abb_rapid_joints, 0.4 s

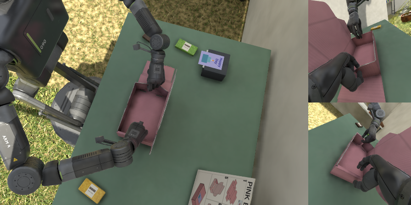R joints 40 47 -54 90 91 -61 -62, 435 -185 83, 5 4 -100, 9 100 4, 40, tips 15 20 124, 23 74 125, 6 75 125, -9 40 65, -22 39 59. L joints 37 35 -60 85 94 -47 -45, 418 61 44, -14 -29 -95, -37 90 -22, 0, tips 17 -39 105, 19 -53 108, 6 -45 63, -11 -43 56, -22 -41 51. Torso joints 378. Base. Camera 544 -383 1153, -7 32 -94, 96 29 3
T_ROB_R: MoveAbsJ [40.4,47.1,-54.4,90.3,91.0,-61.0,-61.6], vmax, fine, tool0;
T_ROB_R: g_MoveTo 39.7;
T_ROB_R: Set_thumb [15.0,19.7,124.2];
T_ROB_R: Set_index [23.2,74.1,124.9];
T_ROB_R: Set_middle [6.4,74.5,125.0];
T_ROB_R: Set_ring [-9.5,40.4,64.6];
T_ROB_R: Set_little [-21.6,39.0,59.1];
T_ROB_L: MoveAbsJ [36.9,35.3,-59.6,84.5,93.9,-46.9,-44.7], vmax, fine, tool0;
T_ROB_L: g_MoveTo 0.0;
T_ROB_L: Set_thumb [17.2,-38.6,105.4];
T_ROB_L: Set_index [18.9,-52.8,108.5];
T_ROB_L: Set_middle [6.3,-44.8,63.0];
T_ROB_L: Set_ring [-10.5,-43.3,55.7];
T_ROB_L: Set_little [-22.3,-41.4,50.9];
Set_torso [377.8];
Set_base [0.0,0.0,0.0];

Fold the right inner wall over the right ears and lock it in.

T_ROB_R: MoveAbsJ [38.7,48.6,-57.3,104.8,74.4,-49.8,-49.9], vmax, fine, tool0;
T_ROB_R: g_MoveTo 59.7;
T_ROB_R: Set_thumb [15.1,9.9,124.2];
T_ROB_R: Set_index [23.7,83.4,124.8];
T_ROB_R: Set_middle [6.4,83.7,125.0];
T_ROB_R: Set_ring [-9.5,40.5,65.3];
T_ROB_R: Set_little [-21.3,39.0,59.4];
T_ROB_L: MoveAbsJ [39.3,36.9,-59.5,89.3,92.5,-48.8,-39.0], vmax, fine, tool0;
T_ROB_L: g_MoveTo 1.7;
T_ROB_L: Set_thumb [17.5,-33.1,105.6];
T_ROB_L: Set_index [17.8,-58.6,108.2];
T_ROB_L: Set_middle [6.2,-44.6,63.5];
T_ROB_L: Set_ring [-10.7,-42.8,56.0];
T_ROB_L: Set_little [-21.7,-41.3,51.2];
Set_base [0.1,0.0,0.0];
